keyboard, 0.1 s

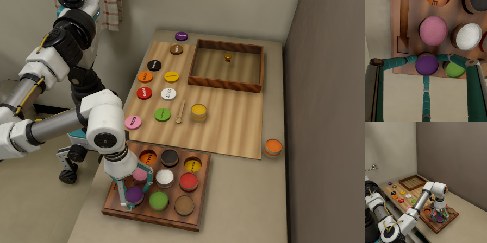R -145 814 393, 8 99 -6, 85 -10 -52, 48, tips 0 -29 199, 27 16 199, -25 16 199. Base. Camera 870, 0 78 63, 100 1 0

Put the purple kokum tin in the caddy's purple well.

> thumb 0 -11 2 index 15 9 4 middle -13 8 4
